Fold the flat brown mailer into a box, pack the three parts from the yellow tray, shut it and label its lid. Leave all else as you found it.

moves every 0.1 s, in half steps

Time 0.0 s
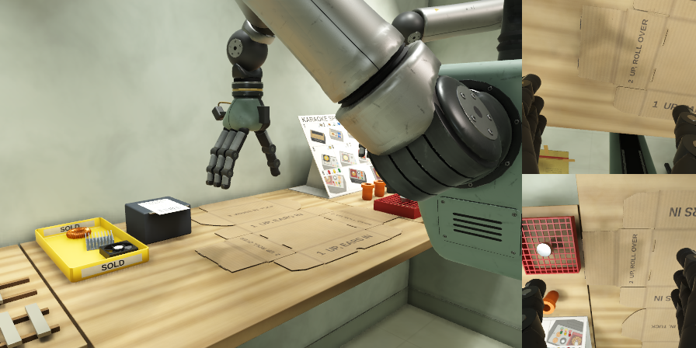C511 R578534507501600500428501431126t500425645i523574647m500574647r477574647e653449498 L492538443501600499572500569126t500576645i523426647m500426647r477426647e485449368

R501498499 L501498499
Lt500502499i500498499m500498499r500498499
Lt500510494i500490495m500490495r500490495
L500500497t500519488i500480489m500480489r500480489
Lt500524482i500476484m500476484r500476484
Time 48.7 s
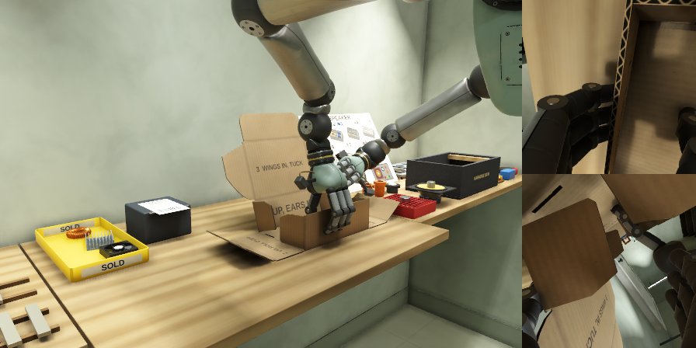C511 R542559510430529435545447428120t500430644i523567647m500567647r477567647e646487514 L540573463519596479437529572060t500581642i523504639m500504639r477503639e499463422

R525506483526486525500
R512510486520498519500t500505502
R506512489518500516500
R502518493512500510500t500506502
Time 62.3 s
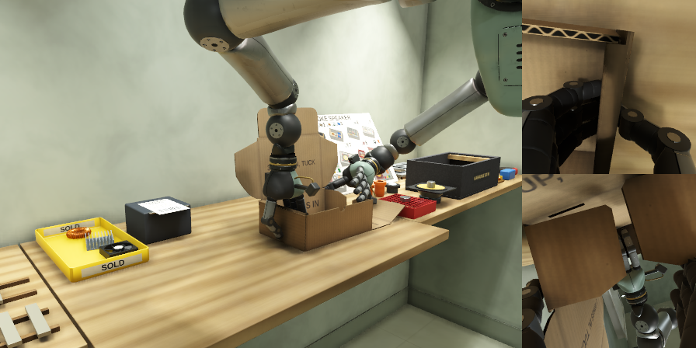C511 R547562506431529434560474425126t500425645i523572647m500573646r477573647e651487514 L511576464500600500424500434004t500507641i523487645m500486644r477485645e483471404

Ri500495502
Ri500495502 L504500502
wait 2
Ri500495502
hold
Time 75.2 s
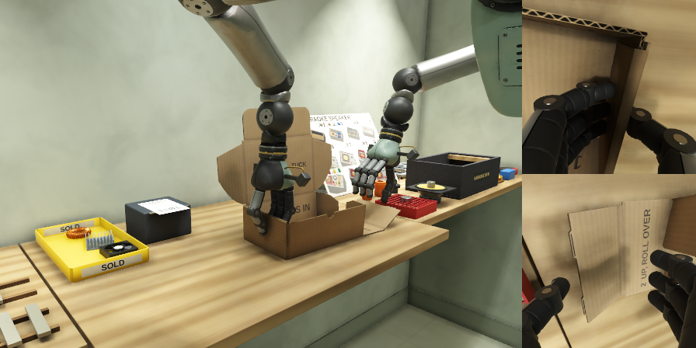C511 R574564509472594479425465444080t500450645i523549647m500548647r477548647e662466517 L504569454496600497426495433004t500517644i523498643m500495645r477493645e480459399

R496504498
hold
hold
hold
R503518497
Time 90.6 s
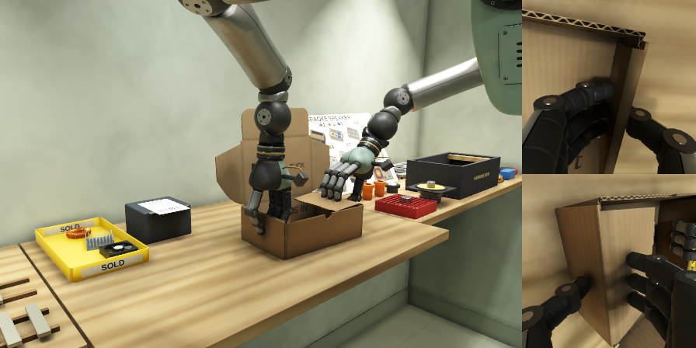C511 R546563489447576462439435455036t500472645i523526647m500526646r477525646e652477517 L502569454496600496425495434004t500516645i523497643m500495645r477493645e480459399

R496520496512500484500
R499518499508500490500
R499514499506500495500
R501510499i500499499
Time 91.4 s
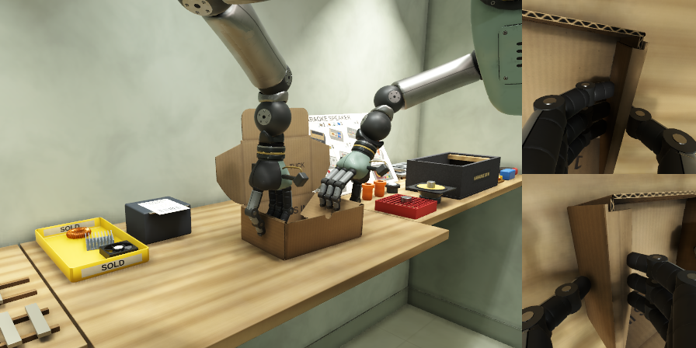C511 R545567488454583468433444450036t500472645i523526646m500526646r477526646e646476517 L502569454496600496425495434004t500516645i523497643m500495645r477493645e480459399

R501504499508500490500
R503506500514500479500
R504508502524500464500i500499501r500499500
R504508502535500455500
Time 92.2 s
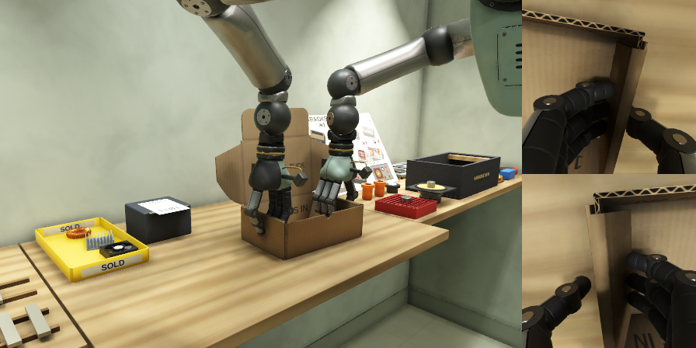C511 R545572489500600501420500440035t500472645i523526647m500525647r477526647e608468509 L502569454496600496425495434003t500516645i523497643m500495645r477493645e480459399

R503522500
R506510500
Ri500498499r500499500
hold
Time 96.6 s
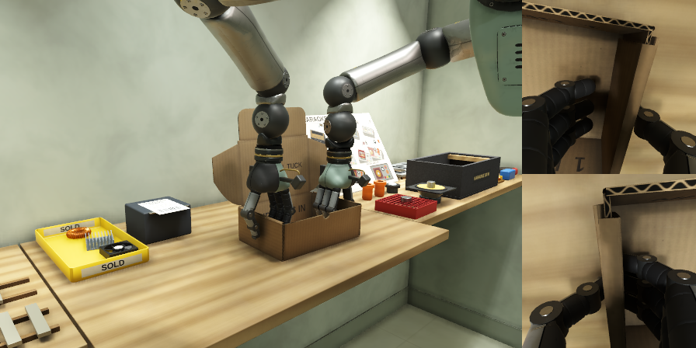C511 R546575489501600502420502440003t500495641i523516645m500516645r477516645e606469508 L501570454496600496425495434030t500525645i523478646m500477646r477477647e479459398

hold
R503500497
hold
hold
hold
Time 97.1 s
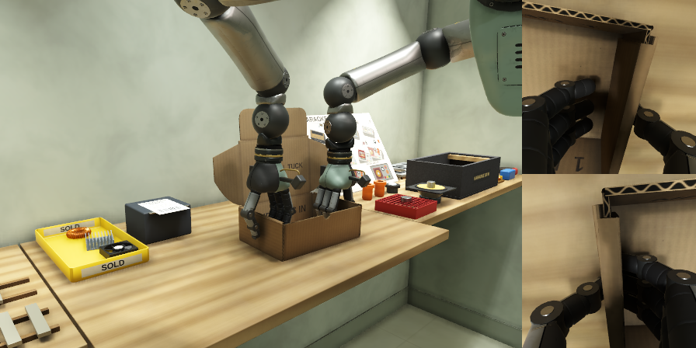C511 R546576489501600502420502440003t500495642i523516645m500516645r477516645e606470508 L501570454496600496425495434030t500525645i523478646m500477646r477476647e479459398

Rt500510495i500493498m500492498r500493498 L501476499
R501500499t500501500i500499500m500499500r500499500 L501454499
Rt500499500i500501500m500501500r500501500 L501444499
L503446497
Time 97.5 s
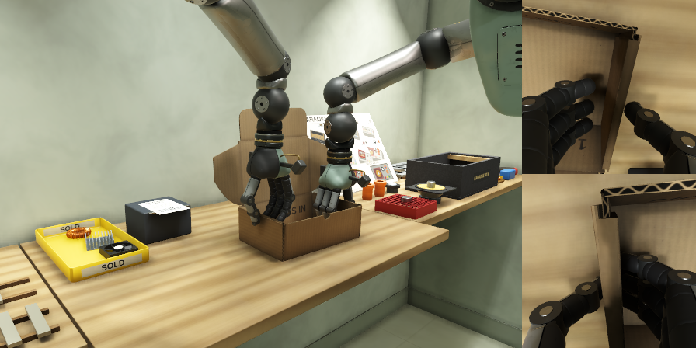C511 R546576489501600502420502440006t500493642i523517646m500517646r477517645e606470508 L501563454496600497426495434030t500525645i523478646m500477646r477477647e479455396

Rt500500499i500501499m500501499r500501499 L501446499
R501496499t500499500i500501500 L501452499
R500472497t500495500i500505500m500505500r500505500 L503468500
R497444497t500483502i500511501m500511501r500511501
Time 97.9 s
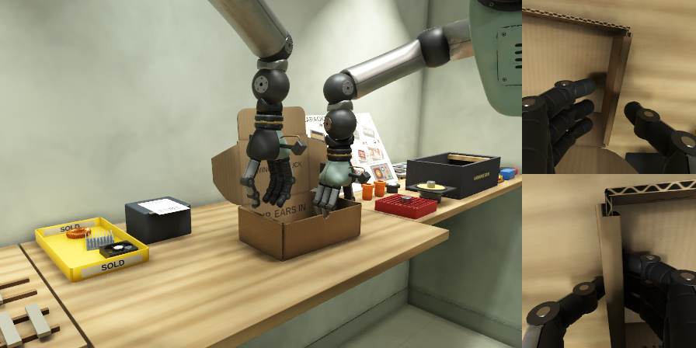C511 R545572489501600502420502440012t500490642i523520645m500520645r477520645e607469508 L501553454496600496426495433030t500525645i523478646m500477646r477477647e478450395

R497430497t500479502m500511501r500511502e494454503
R496430496t500485502i500506501m500506501r500507501e492436500
R497432494i500501501m500501501r500502501e490424495
R502434496i500499500r500499500e493434493
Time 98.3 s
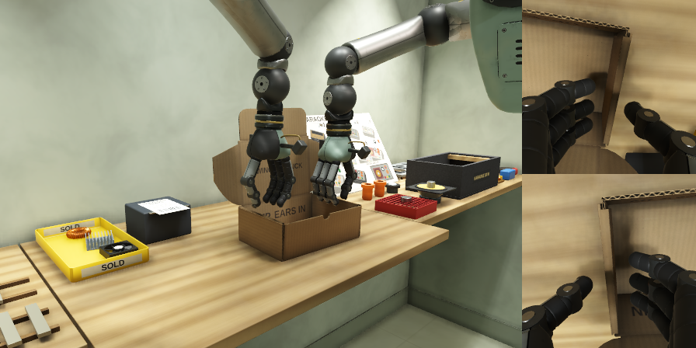C511 R544559488501600502420502440037t500474644i523528647m500528646r477529646e606455509 L501553454496600496425494434030t500525645i523478646m500477646r477477647e478450395

R518454511i500498500m500498500r500498500e514462503
R536480524i500498500m500497500r500497500e536486516 L501498499
R530500521i500498500m500498500
R512516508
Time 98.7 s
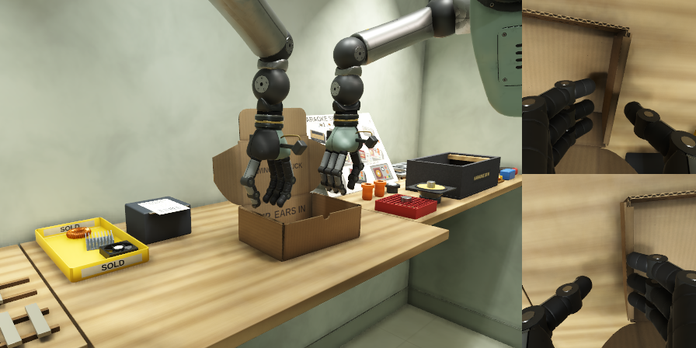C511 R549554491501600502420502440035t500473645i523526647m500526647r477526646e611450511 L501553454496600496425494434030t500525645i523478646m500477646r477477647e478450395

R501512499
hold
hold
hold
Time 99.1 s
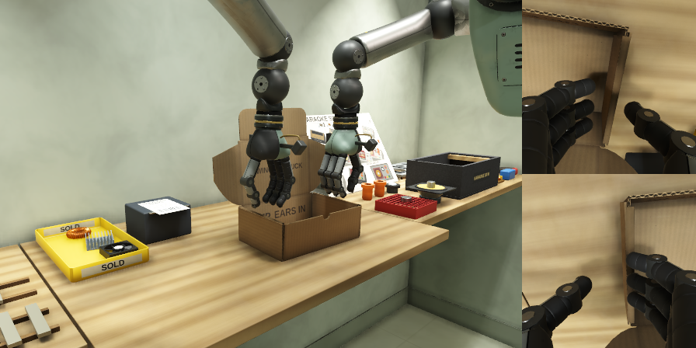C511 R549556491501600502420502440035t500473645i523526647m500526647r477526646e611451511 L501553454496600496425495434030t500525645i523478646m500477646r477477647e478450395

R503512500
R503522500
R503522500
R504524502
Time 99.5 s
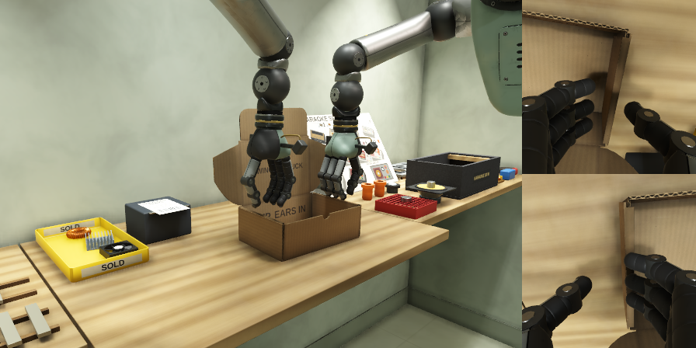C511 R549557491500600502420501440033t500473645i523524645m500524646r477524646e611453511 L501553454496600496425494434030t500525645i523478646m500477646r477477647e478450395

R506528503
R507530505i500503502
R510530505i500504503m500504502r500503502
R510530505i500505504m500505503r500504503
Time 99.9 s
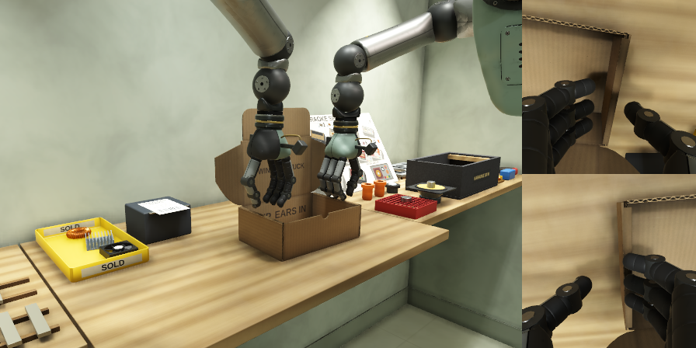C511 R548558491499600500420499440031t500473645i523522644m500522645r477523645e612453511 L501553454496600496425495434030t500525645i523478646m500477646r477477647e478450395

Ri500506504m500506503r500505503
Ri500507504
Rm500507503r500506503
Ri500508504m500508503r500506503
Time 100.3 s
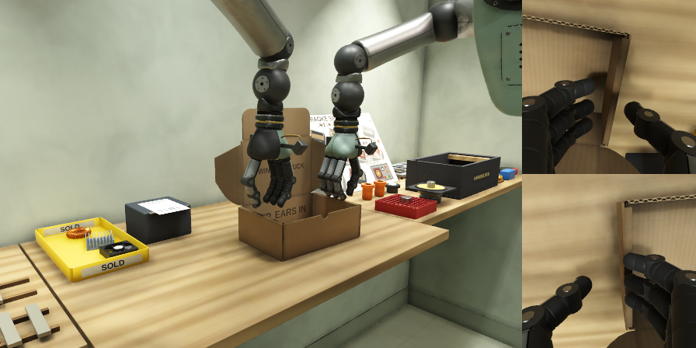C511 R549558491498600500420499440032t500473645i523523645m500523645r477523646e612453511 L501553454496600496425495434030t500525645i523478646m500477646r477477647e478451395

R510526505t500501500i500504503m500504502r500502502 L500494500t500502500i500497500m500498500r500499500e503488503
R510508505t500500501i500503501m500503501r500502501 L500468500t500505500i500494500m500494500r500495500e507460502
R508488503t500507498i500498500m500498500r500497500 L500438500t500508500i500491500m500491500r500492500e506442492
R510466505t500516495i500492498m500492498r500491498 L496426490t500511500i500489500m500489500r500489500e502440479
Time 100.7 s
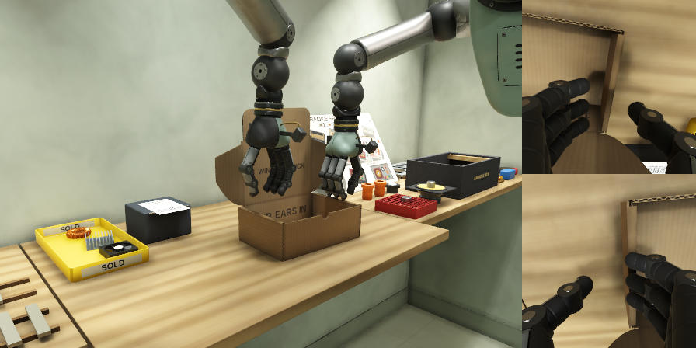C511 R549556492500600501420501440030t500476644i523524646m500524646r477524646e612453511 L500545454496600496425494434041t500530645i523471646m500471646r477471647e479443394

R511448503t500524490i500487496m500486496r500486496 L489426473t500512500i500488500m500489500r500488500e500434465
R520444504t500519492i500489497e516452499 L469444442501498499500t500513500i500488500m500488500r500488500e486450434
R528448507500500500500t500490504i500504502m500504502r500505502e525446501 L447466415503498497500t500513500i500488500m500488500r500488500e472478404
R543454518497500506500e557460513 L437484401t500513500i500488500m500488500r500488500
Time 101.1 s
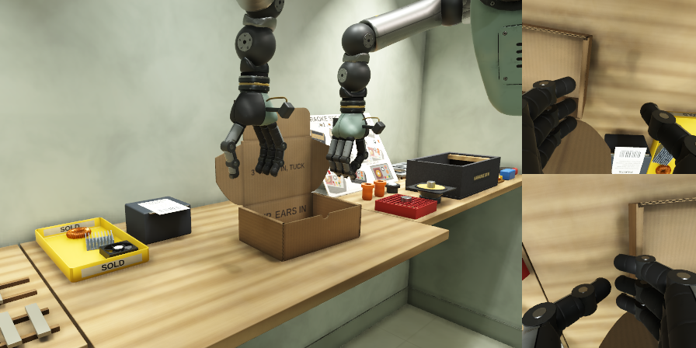C511 R554545494500600501420501440010t500489640i523516645m500516645r477516645e616443512 L492535440497600498426496433069t500544645i523457647m500457647r477457647e476433380

R560462530494500508500e587478521 L432492399500498497500t500513500i500488500m500488500r500488500
R572470534491500508500e601490522 L436494404501498499500t500513500i500488500m500488500r500488500
R578474538491500508500 L438492402501498499500t500511500i500490500m500490500r500490500
R578476538494500508500 L438492402501498499500
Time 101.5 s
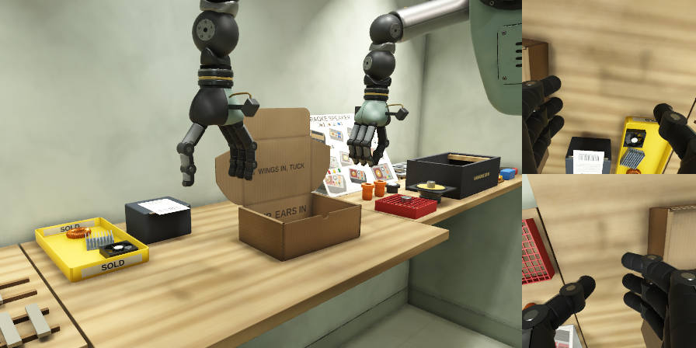C511 R569538502493600496420492440027t500477645i523521646m500521646r477522647e638439516 L477533419499600499427499432095t500557645i523444647m500444647r477444647e472436353

R579478536494500508500 L435494399501498499500
R575478535494500508500 L434494401501498499500
R572480534495500507500 L438494405
R544488522496500504500 L464496443499498499500
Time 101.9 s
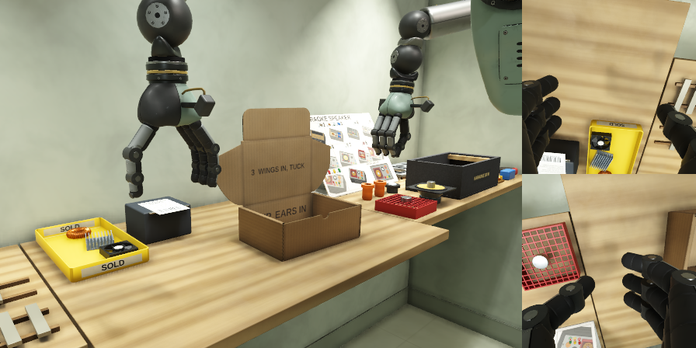C511 R584534509487599492421485441027t500476645i523521646m500521646r477522647e662441515 L464532399500600501428501431099t500559645i523442647m500442647r477442647e475444329

L489498483
L499500501499500501500
R500502500
hold
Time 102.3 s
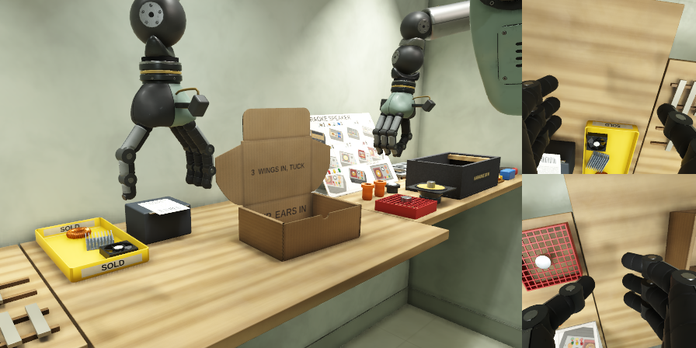C511 R584534509487599491421484441027t500476645i523521646m500521646r477522647e664442515 L463532399500600500428500431099t500559645i523442647m500442647r477442647e475445328

hold
hold
L503496497
Le501488504
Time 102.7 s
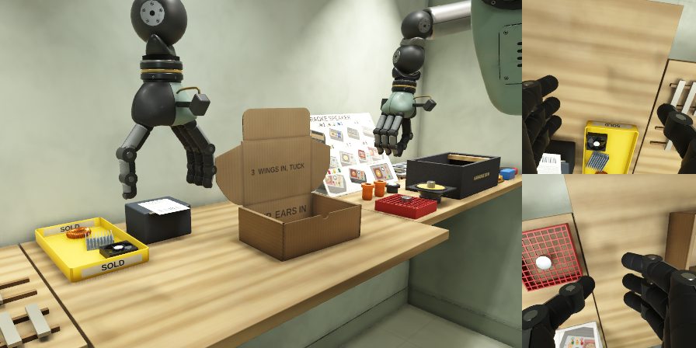C511 R585534509487599491421485441027t500476645i523521646m500521646r477522647e664442515 L463532398500600500428500431099t500559645i523442647m500442647r477442647e475445328

Re493490498
hold
hold
hold
L503498500 B503500500
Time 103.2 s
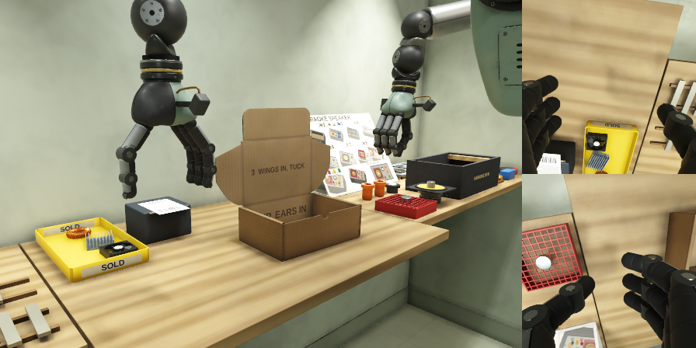C511 R585534509487599491421485441027t500476645i523521646m500521646r477522647e664440515 L463532398500600500428500431100t500559645i523442647m500442647r477442647e475443328

B510501500
B521502500
B531503501
B540504501
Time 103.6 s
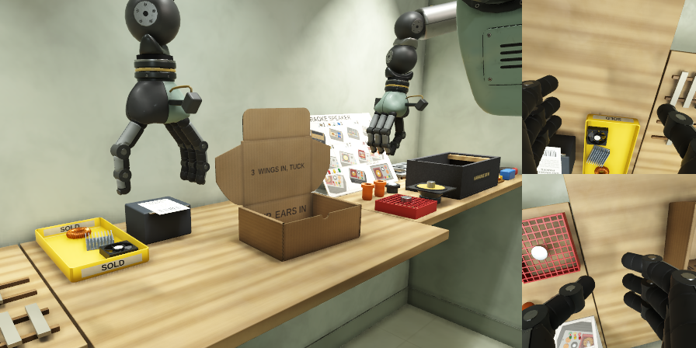C511 R581534513487599492421484441027t500476645i523521646m500521646r477522647e658440521 L460531402500600501428500431100t500559645i523442647m500442647r477442647e470443334

B547505501
B550505501
B552506501
B550505501
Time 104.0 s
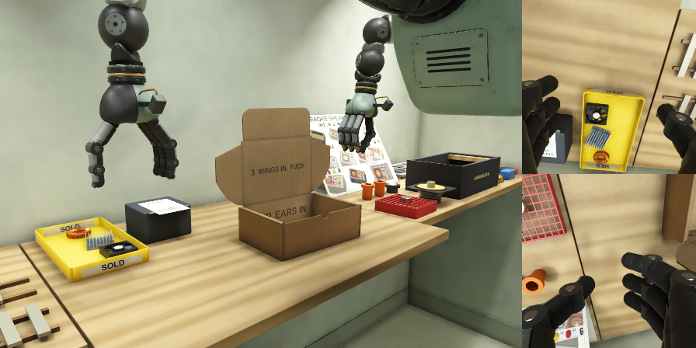C511 R563534530487599491421485440027t500476645i523521646m500521646r477522647e643440536 L442532418500600500428500430100t500559645i523442647m500442647r477442647e455443348

B546505500
B540504500
B533503501
B523502501
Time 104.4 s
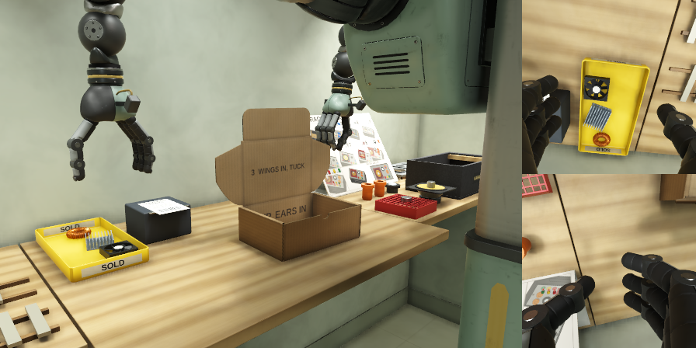C511 R550534542487599491421485440027t500476645i523521646m500521646r477522647e630440548 L429532431500600500428500430100t500559645i523442647m500442647r477442647e442443360

B511501500
hold
hold
hold
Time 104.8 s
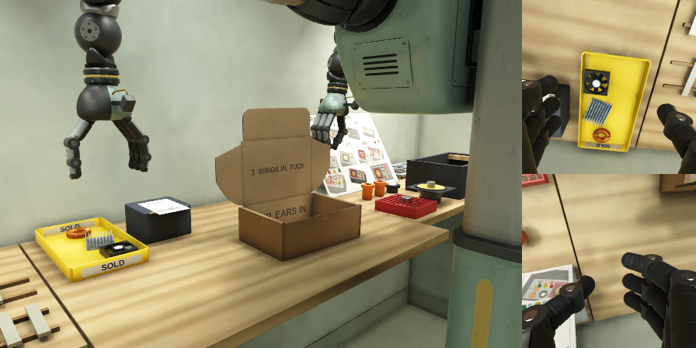C511 R549534543487599491421485440027t500476645i523521646m500521646r477522647e628440550 L428532432500600501428500430100t500559645i523442647m500442647r477442647e440444361

hold
hold
hold
hold
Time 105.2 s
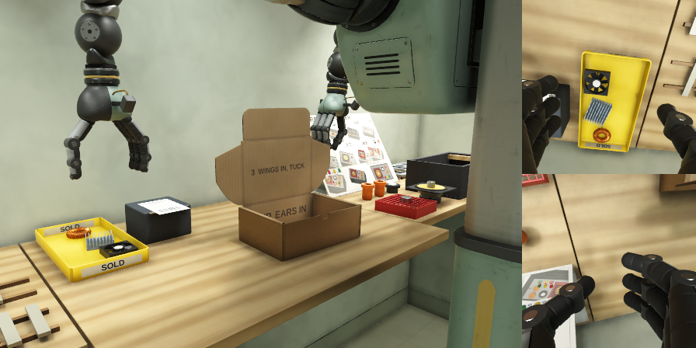C511 R548534544487599491421485440027t500476645i523521646m500521646r477522647e628440550 L427532433500600500428500430100t500559645i523442647m500442647r477442647e440443362

hold
hold
L498500504t500499500r500499500
L472514531500504500500t500496500i500503500m500503500r500502500
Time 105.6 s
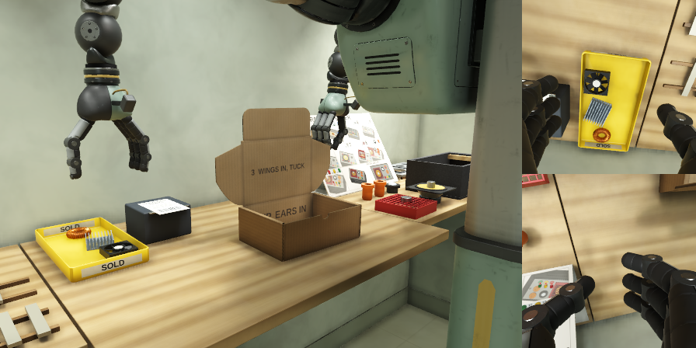C511 R548534544487599491421485440027t500476645i523521646m500521646r477522647e628440550 L427532433500600501428500430099t500559645i523442647m500442647r477442647e440443363

L445526558500510500500t500492500i500507500m500507500r500506500
L433532572499512501500t500490500i500510500m500510500r500509500
L433534572499512501500t500491500i500511500m500511500r500510500e485488603
L436536569501510501500t500493500i500510500m500505500r500510500e487510596
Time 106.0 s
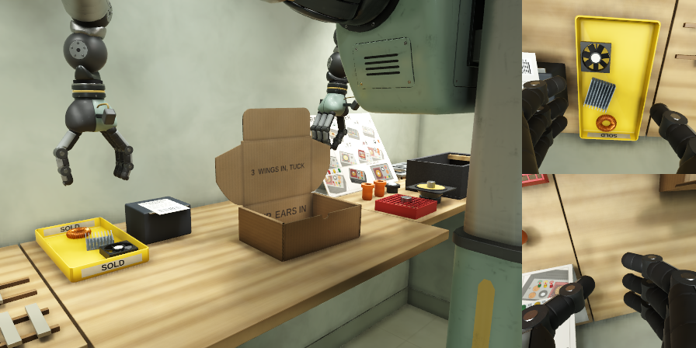C511 R548534544487599491421485440027t500476645i523521646m500521646r477522647e628440550 L414539447500600499423500436082t500551645i523451647m500452647r477450647e436440382

L442538561501508501500t500495500i500505500m500505500r500504500e490526587
L447542554501508501500t500495500i500504500m500504500r500504500e495530586
L451544553501506501500t500502500m500502500r500501500e498544583
L452546552501506501500t500490499i500509499m500508499r500509499
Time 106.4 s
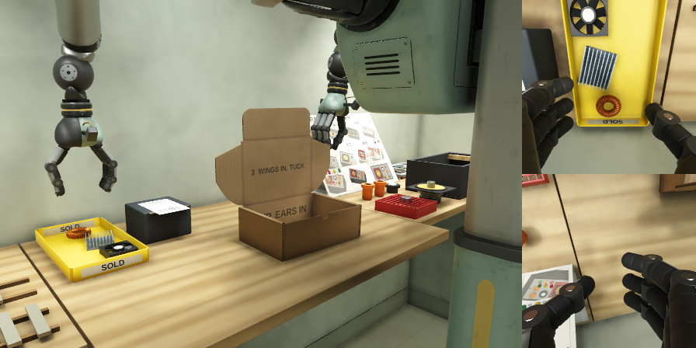C511 R548534544487599491421485440027t500476645i523521646m500521646r477522647e628440550 L402549460500600500419500441073t500547646i523457647m500456647r477456647e435447400

L454548550501506501500t500501499i500501500m500502500r500502499
L452546552501506501500t500498499i500499500
L457542545501504501500r500498500e525560596
L473526527t500499500e517546566
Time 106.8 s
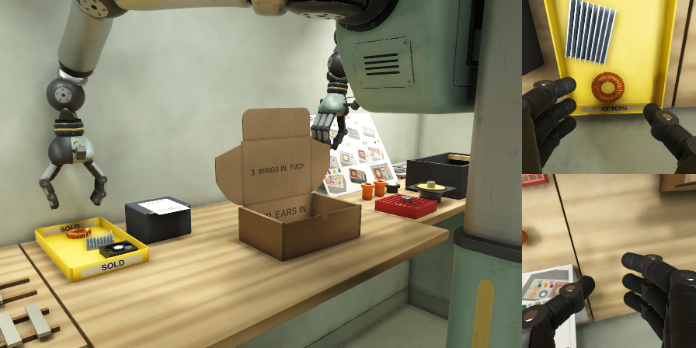C511 R548534544487599491421485440027t500476645i523521646m500521646r477522647e628440550 L391559471501600500417501444068t500545645i523459647m500459647r477458646e438458419

L493508507500500503500m500499500
hold
L502494496
L502504496
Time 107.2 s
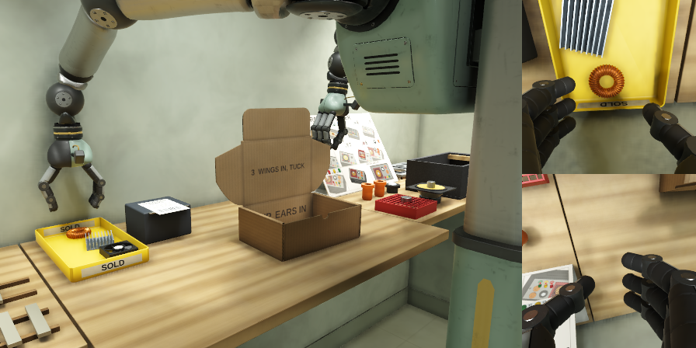C511 R548534544487599491421485440027t500476645i523521646m500521646r477522647e628440550 L390561472500600500417500444068t500544645i523459646m500458647r477458646e439459421

L504532499
L506556500
L506558500
L501546499
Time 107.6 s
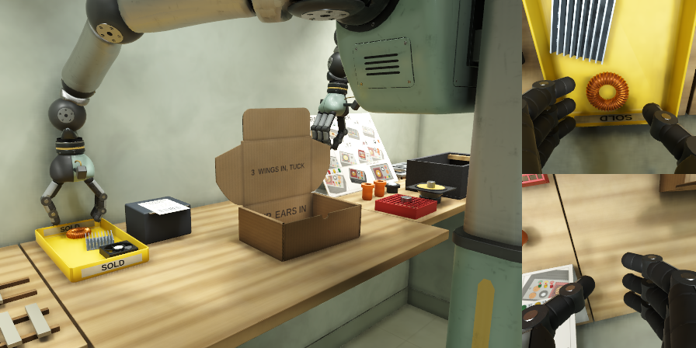C511 R548534544487599491421484440027t500476645i523521646m500521646r477522647e628440550 L391569472500600500417500444068t500544645i523459646m500458647r477458646e440466424

L501536499
L503532497
L503518497
L503506497
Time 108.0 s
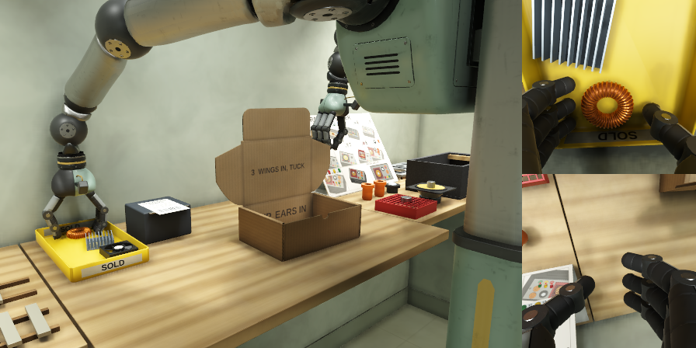C511 R548534544487599491421484440027t500476645i523521646m500521646r477522647e628440550 L391577472500600500417500444068t500544645i523458646m500458647r477458646e442471427

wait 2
Lt500496500i500504500m500504500r500504500
Lt500493500i500507500m500507500r500507500
Lt500490500i500510500m500510500r500510500
Lt500488500i500512500m500512500r500511500
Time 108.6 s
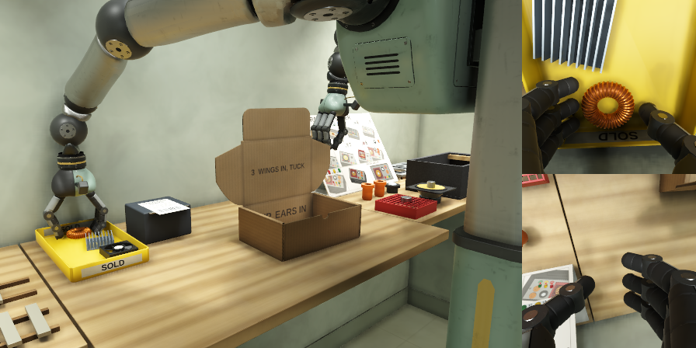C511 R548534544487599491421484440027t500476645i523521646m500521646r477522647e628440550 L391577473500600500417500444058t500539645i523463646m500463647r477464646e442471427

Lt500488500i500512500m500512500r500512500
Lt500495500i500503500m500501500r500503500
Lt500497499i500499500m500503499r500499500
Lt500492497i500500499m500506498r500499499
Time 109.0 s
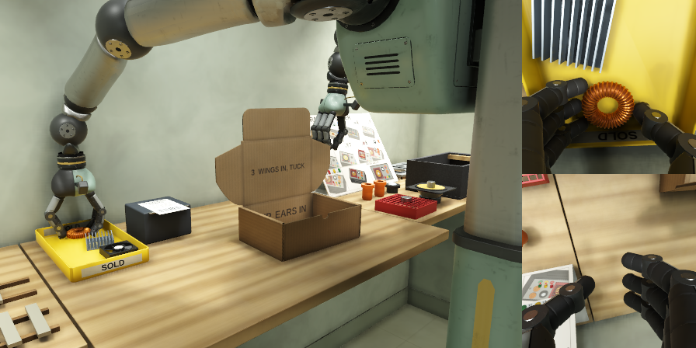C511 R548534544487599491421484440027t500476645i523521646m500521646r477522647e628440550 L391577473500600500417500444051t500534645i523470646m500465647r477471647e442471427

Lt500488497i500503499m500509498r500502499
Lt500489497r500503499
L503486497t500488497i500506499m500512498r500505499
L503462497
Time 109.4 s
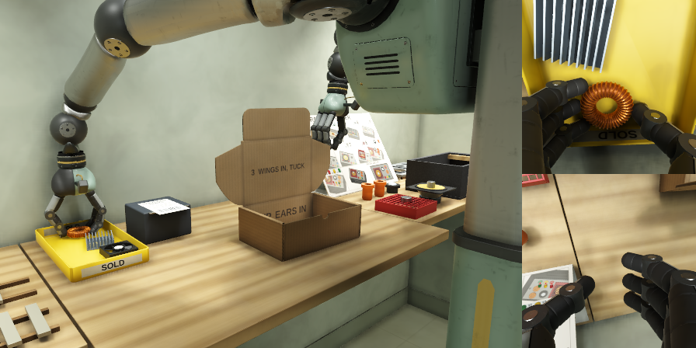C511 R548534544487599491421485440027t500476645i523521646m500521646r477522647e628440550 L391576473500600500417500444049t500532644i523471646m500465646r477474645e442471426

L503430497m500513498r500503500
L504400496
L504412496
L503454497
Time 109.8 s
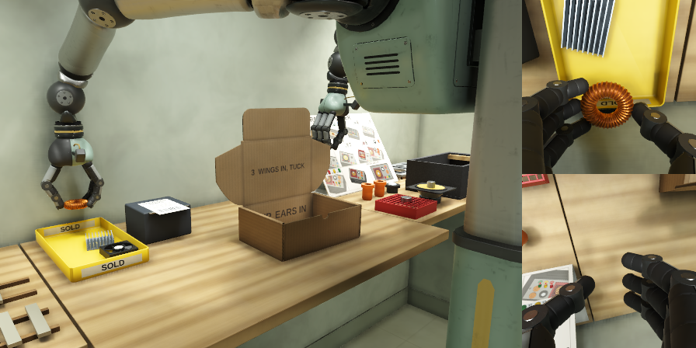C511 R548534544487599491421485440027t500476645i523521646m500521646r477522647e628440550 L391560472499600500417500444049t500532644i523471646m500465646r477475646e438459420

hold
hold
hold
L503496497
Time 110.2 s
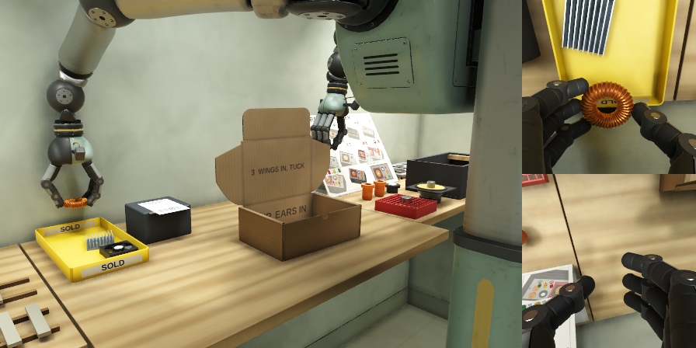C511 R548534544487599491421485440027t500476645i523521646m500521646r477522647e628440550 L391559473500600500417500444049t500532644i523471646m500465646r477475646e439459421

L509488495
L526454484
L549426471500498500500
L579438453
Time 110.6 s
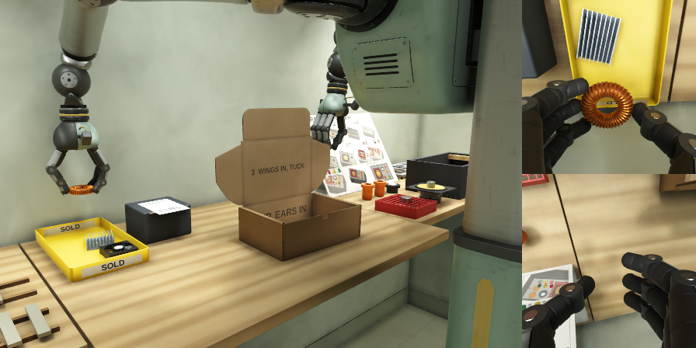C511 R548534544487599491421484440027t500476645i523521646m500521646r477522647e628440550 L398549469499600500417499444049t500532644i523471646m500465646r477475646e436452411

L600474438
L612494433
L615500436500498497500e498500415
L615500436e502502419
